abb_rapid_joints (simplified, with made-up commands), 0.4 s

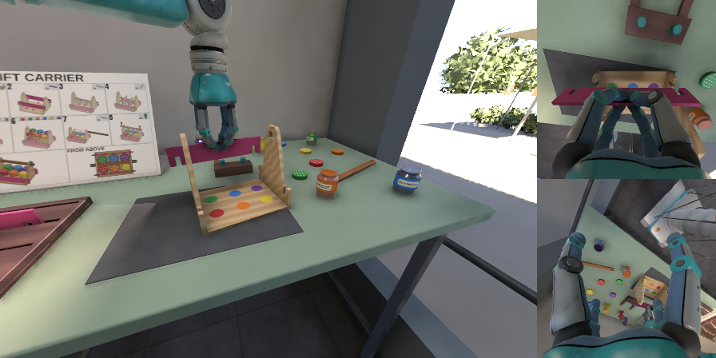R joints 124 87 -92 113 -57 98 141, 364 -318 316, 0 0 -100, 0 100 0, 126, tips 0 -73 123, 72 0 123, 0 72 123, -72 0 123. L joints 91 21 -73 62 -91 90 32, 540 40 96, 0 1 -100, 90 -43 -1, 5, tips 0 8 122, 9 0 122, 0 -10 122, -9 0 122. Torso joints 396. Base. Head -8 27. Camera 168 -13 200, 88 -12 -46, -14 -99 0
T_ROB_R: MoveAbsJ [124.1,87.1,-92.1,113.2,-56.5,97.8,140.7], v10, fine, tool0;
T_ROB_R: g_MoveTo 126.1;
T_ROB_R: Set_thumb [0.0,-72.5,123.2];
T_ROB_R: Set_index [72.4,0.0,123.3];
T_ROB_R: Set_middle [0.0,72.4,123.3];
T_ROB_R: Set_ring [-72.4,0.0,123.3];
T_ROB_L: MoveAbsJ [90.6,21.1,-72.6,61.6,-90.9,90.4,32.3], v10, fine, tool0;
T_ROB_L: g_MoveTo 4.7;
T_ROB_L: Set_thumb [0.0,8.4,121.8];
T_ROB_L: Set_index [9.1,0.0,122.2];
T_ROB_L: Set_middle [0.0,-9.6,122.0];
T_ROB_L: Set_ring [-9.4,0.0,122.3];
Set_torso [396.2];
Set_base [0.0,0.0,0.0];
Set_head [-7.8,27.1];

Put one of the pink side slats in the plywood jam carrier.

T_ROB_R: MoveAbsJ [124.1,87.1,-92.1,113.2,-56.5,97.7,140.7], v10, fine, tool0;
T_ROB_L: MoveAbsJ [89.7,18.0,-73.6,59.8,-92.0,88.5,33.4], v80, fine, tool0;
T_ROB_L: g_MoveTo 0.0;
T_ROB_L: Set_thumb [0.0,-12.3,107.0];
T_ROB_L: Set_index [-20.6,0.0,97.5];
T_ROB_L: Set_middle [0.0,20.1,98.2];
T_ROB_L: Set_ring [21.2,0.0,97.7];
